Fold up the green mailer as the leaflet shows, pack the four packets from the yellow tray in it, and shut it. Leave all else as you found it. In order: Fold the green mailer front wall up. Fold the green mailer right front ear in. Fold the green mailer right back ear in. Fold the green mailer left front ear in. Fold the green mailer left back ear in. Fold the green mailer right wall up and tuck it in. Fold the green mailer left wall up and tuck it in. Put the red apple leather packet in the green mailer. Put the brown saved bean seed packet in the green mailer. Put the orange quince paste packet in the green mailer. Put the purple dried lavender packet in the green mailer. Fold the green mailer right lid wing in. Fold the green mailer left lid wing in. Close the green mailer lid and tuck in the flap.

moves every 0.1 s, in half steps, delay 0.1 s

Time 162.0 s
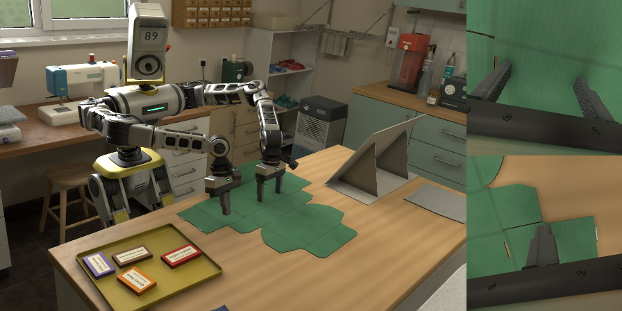C523 R514675540518597483432500427000e432617551 L550683593506600495432500427090e533609663

hold
hold
hold
hold
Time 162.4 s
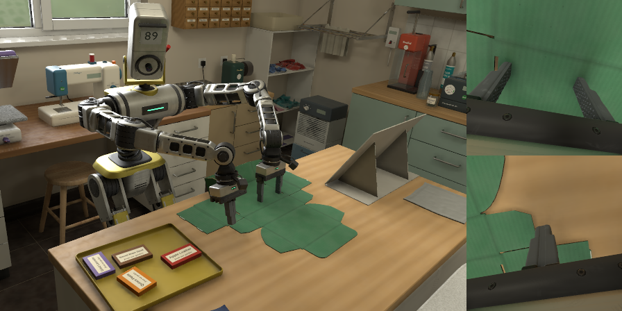C523 R517676533519597482432500427000e436619554 L550683593506600494432500427090e533609663

hold
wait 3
R502520498
R504534498
R504540498
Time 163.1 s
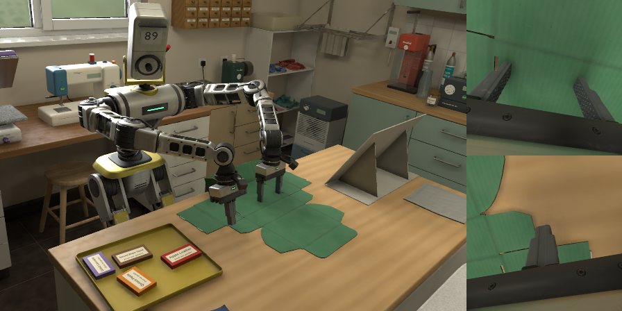C523 R517679533519597482432500427000e436621554 L550683593506600494432500427090e533609663

R504534500
R506524503
R511510507
R513508511
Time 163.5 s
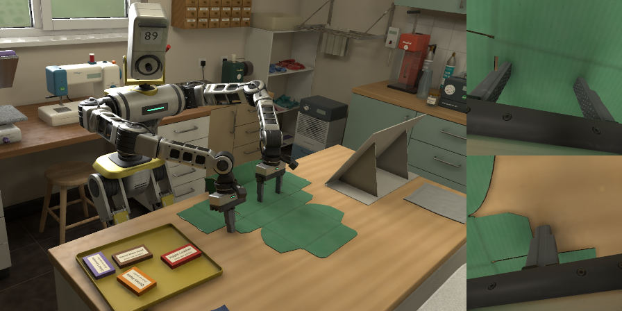C523 R517683533519597482432500427000e437623555 L550683593506600494432500427090e533609663

R515508513
R513502511
R511496507
R506486503
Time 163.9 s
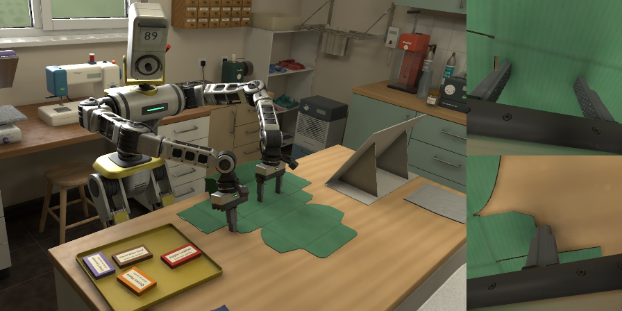C523 R519683535518597482432499427000e438623556 L550683593506600494432500427090e533609663

R508478505
R511476507
R513474509
R515470513
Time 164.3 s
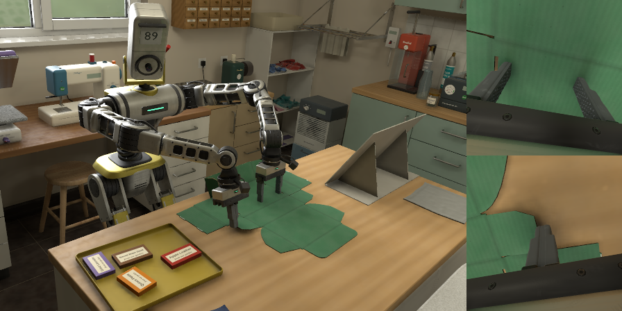C523 R519679535518597482432499427000e439620556 L550683593506600494432500427090e533609664

R520468516
R524470522
R529472528502498498500
R533476531
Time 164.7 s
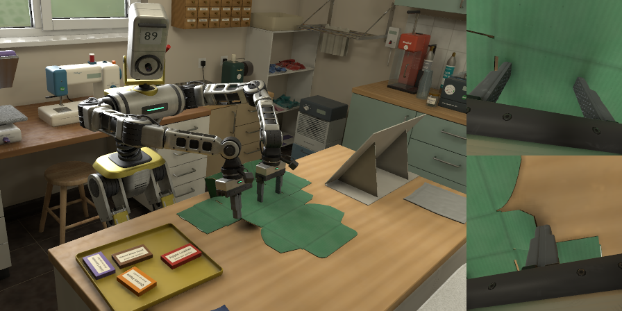C523 R521672538518597482431499427000e441618559 L550683593506600494432500427090e533609664

R535488535506498495500
R540508539513498491500
R539520537519496484500
R540522539524496480500
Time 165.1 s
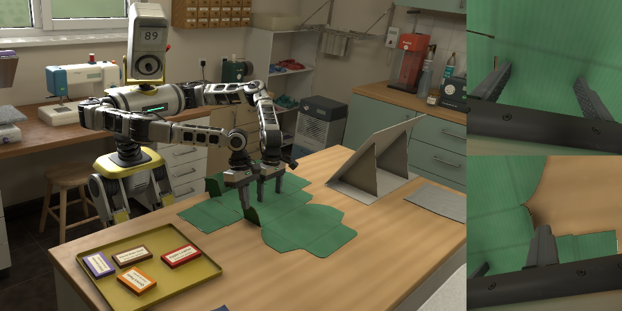C523 R528668545522597486432505426000e445617563 L550683593506600494432500427090e533609663

R542518538526496478500 L498530500
R539524537526496478500
R537530535524496480500
R533536531515496489500
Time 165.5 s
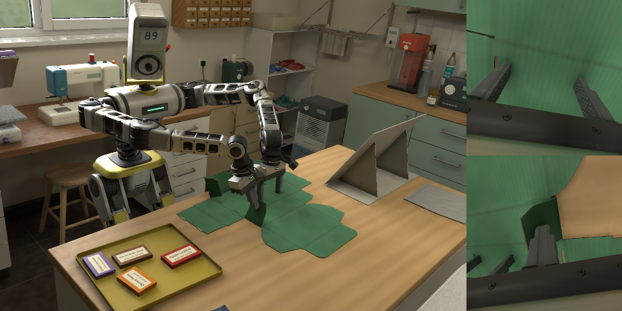C523 R537673555539592507438532428000e445625562 L550683593506600495432500427090e533609663

R531538529506498495500
R524536520
R513528509
R497500492
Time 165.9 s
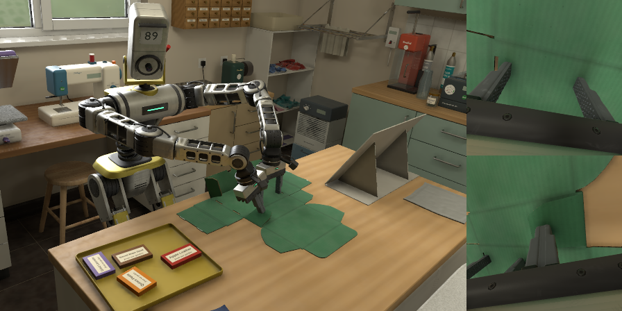C523 R542680560543590511440537429000e448628566 L550683593506600495432500427090e533609663

R486474481
R477462468
R471466464
R468474461
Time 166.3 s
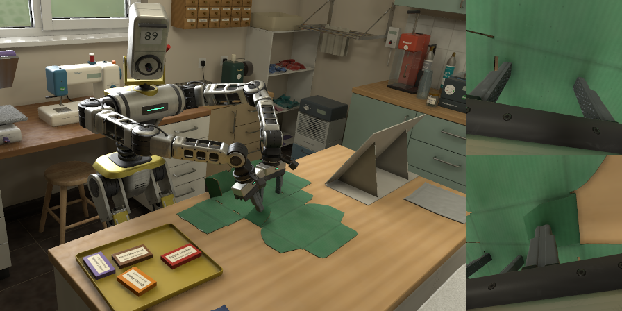C523 R538674556543590511440537429000e443625560 L550683593506600495432500427090e533609663

R466482459500500502500 L498522500
R467484463495500507500 L500478504500500500500
R469480471487502511500 L505428508498500498500
R473460492472504525500 L509386511496500496500e492440527
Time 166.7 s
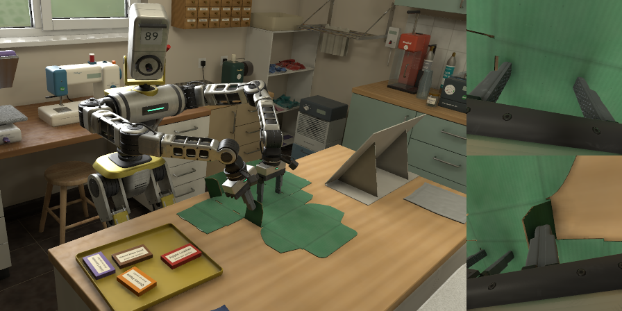C523 R532670548541591510440535428000e438623556 L550682593505600495432500427090e533608664

R481440516461506536500 L504386522498500496466
R488446547469506535500 L497422554498500496500
R489464575486504525520 L488458587496500496460
R488482593497502516500 L482478610495500494461
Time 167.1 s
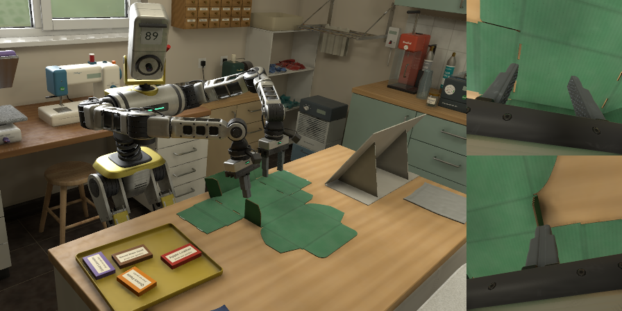C523 R527659554519597487432503426000e445610565 L550659602509599492432500427048e533595680

R487498604503500510540 L474488619494500497460
R485512606504500504540 L466500619492500505481
R485524602502500502540 L456508616491502513500
R485540580502500500530 L448516611488502521500
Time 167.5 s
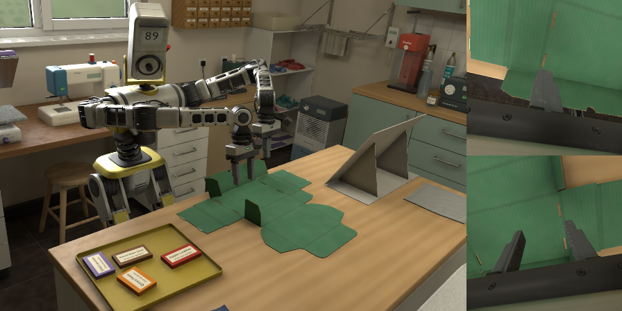C523 R524659573513598487432500427060e446608567 L545657624510599487432497427000e534596703

R489556557 L445526599484504527500
R495572529e506524499 L461552564478506520500
R499584508 L484578525471506509500
R500576498 L500596500468506499500
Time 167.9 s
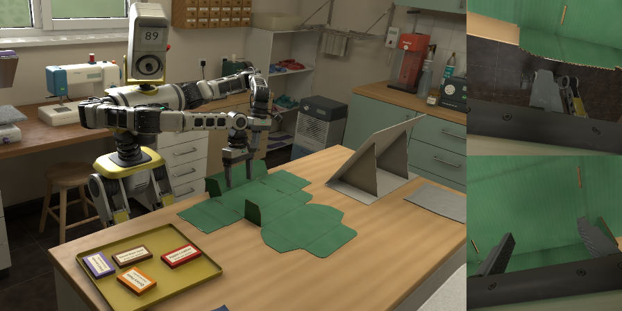C523 R522670586513598488432500427090e447612567 L534663644495596473432477431000e529612730

R500562500 L507594489467506495500
R500546500 L505558493478504496500
R500532500 L504520498
R500526498
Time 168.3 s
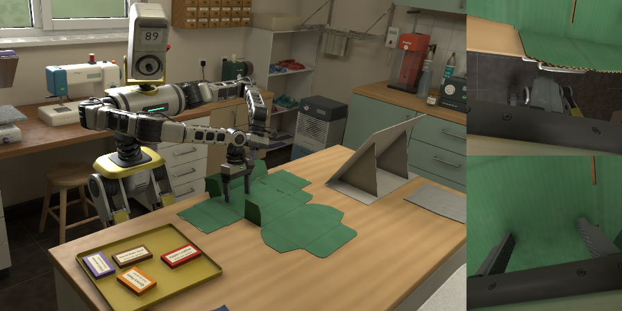C523 R522683586513598488432500427090e448618567 L535680643495588453428464440000e523624739

hold
hold
hold
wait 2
L504502498
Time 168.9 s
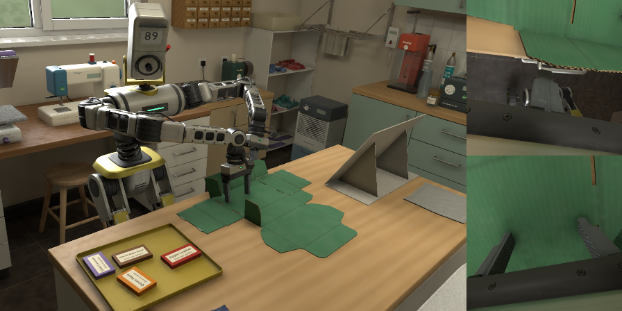C523 R522683586513598488432500427090e448618567 L535680643495588453428464440000e524624739

L506504495
hold
hold
hold
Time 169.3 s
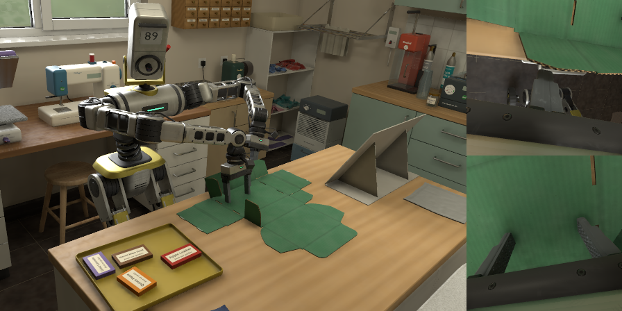C523 R522683586513598488432500427090e448618567 L535681643495588453428464440000e524624739

L526488494
L551476485
L556470475
L545470464
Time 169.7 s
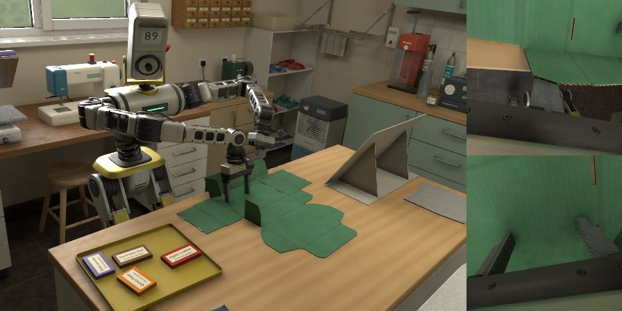C523 R522683586513598488432500427090e448618567 L543676640495588453428464440000e527621735

L534474451e528478453
L523482442e528478449
L508490435
L496496434
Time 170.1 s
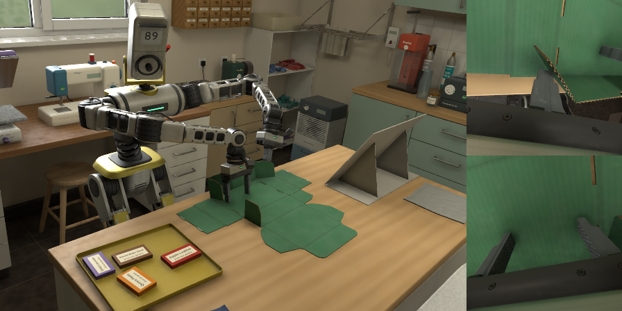C523 R522683586513598488432500427090e448618567 L548672630495588453428464440000e531617726

L482504437
L473510444
L460516455
L451520468
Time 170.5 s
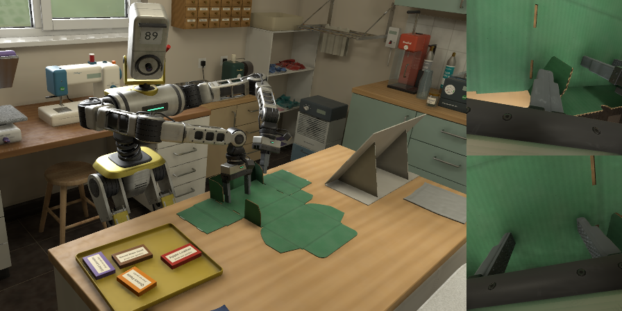C523 R522683586513598488432500427090e448618567 L543673618495588453428464440000e536613715

L452522482
L457520494e501496492
L468518503e498492502
L482512504e499496506
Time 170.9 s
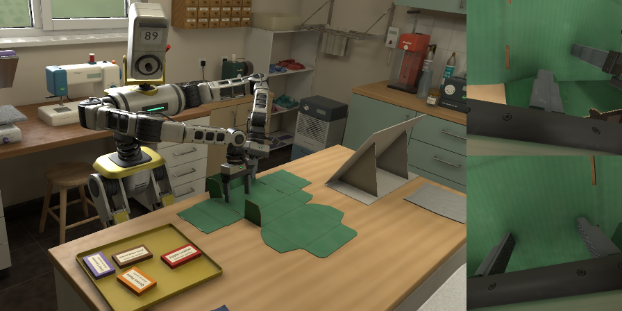C523 R522683586513598488432500427090e448618567 L533677615495588453428464440000e537612710

L514498499
L546484496
L561480505
L560484519
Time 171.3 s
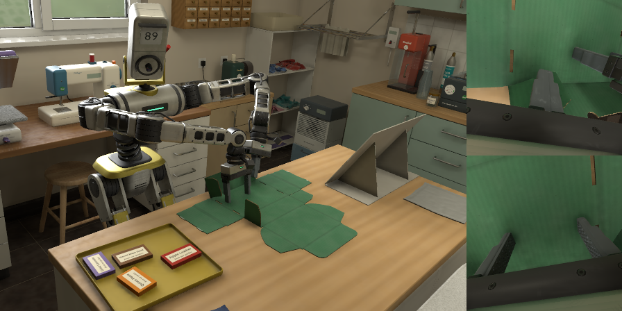C523 R522683586513598488432500427090e448618567 L539674616495588453428464440000e537612711

L549486534
L544488540502498498500
L560494521513494491500
L580502495526490482500
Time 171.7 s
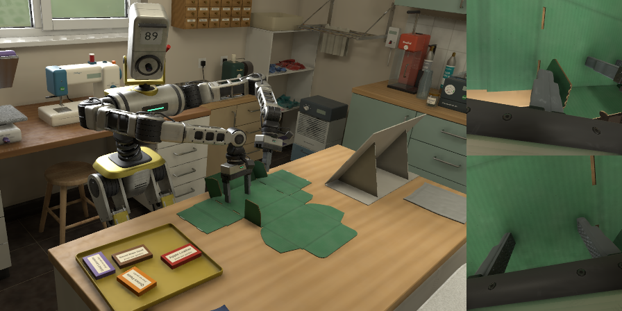C523 R522683586513598488432500427090e448618567 L550672623499590456429469437000e535613716

L592506476534488477500e514458410
L600508469534488477500
L603510465526490480500
L601516463517494486500
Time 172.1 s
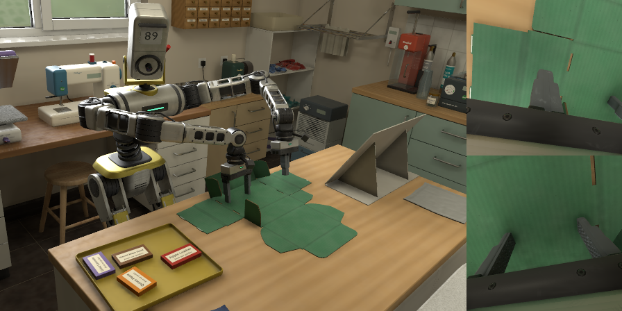C523 R522683586513598488432500427090e448618567 L568672618514596476431493428000e538607700

L601520461509498493500
L593522464
L558516477
hold
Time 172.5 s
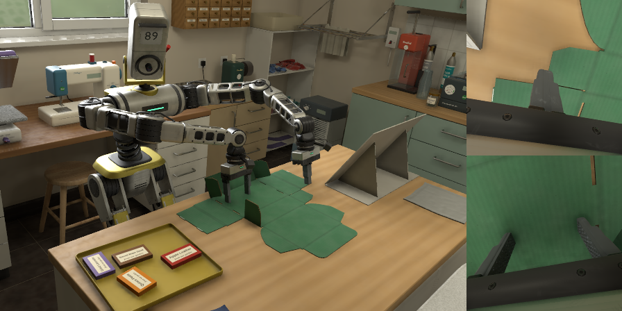C523 R522683586513598488432500427090e448618567 L588676610518597483432500427000e538612679

hold
L504504498
hold
hold
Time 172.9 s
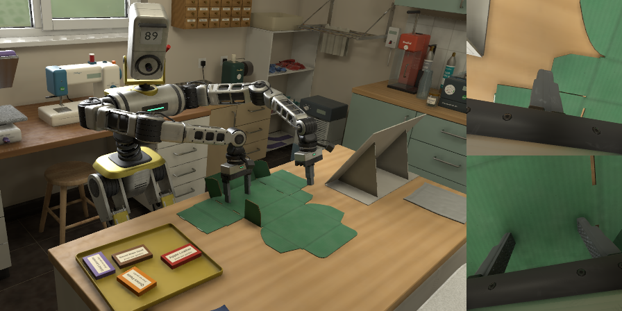C523 R522683586513598488432500427090e448618567 L589676610519597482432500427000e538612679

hold
hold
hold
L502504500
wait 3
L502518498
L502532498
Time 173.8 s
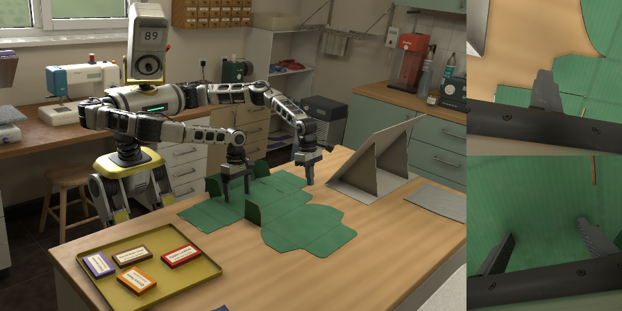C523 R522683586513598488432500427090e448618567 L588677610519597482432500427000e538613679

L502540498
L502536498
L499524494
L495508490
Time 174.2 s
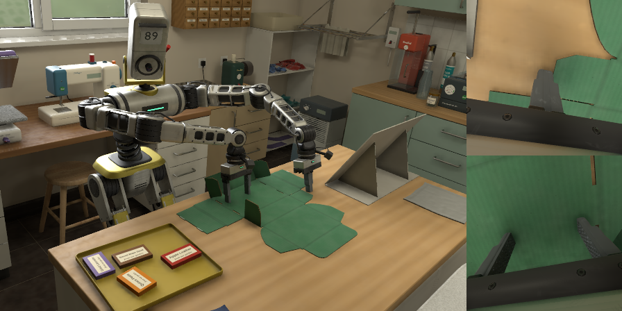C523 R522683586513598488432500427090e448618567 L588683610519597482432500427000e539616678

L491508487
L489506485
L491502487
L491494487
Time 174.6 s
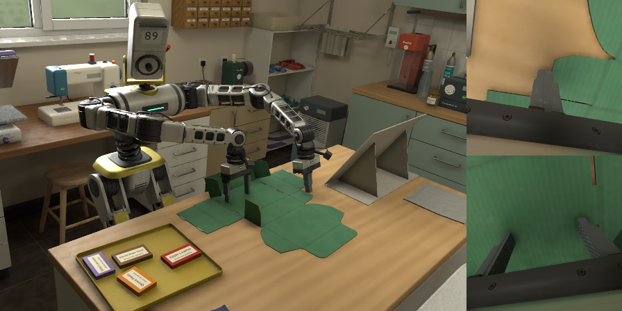C523 R522683586513598488432500427090e448618567 L588683610520596483432501426000e539615678

L491486487
L491480485
L488476483
L486474481
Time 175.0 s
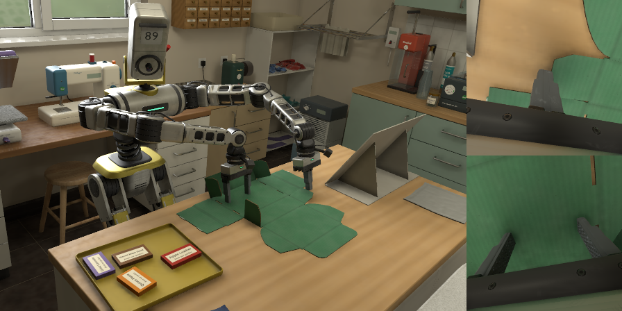C523 R522683586513598488432500427090e448618567 L587679609520596483432502426000e538613677

R500526500 L482472479
L478470476
L475470470
L471472466
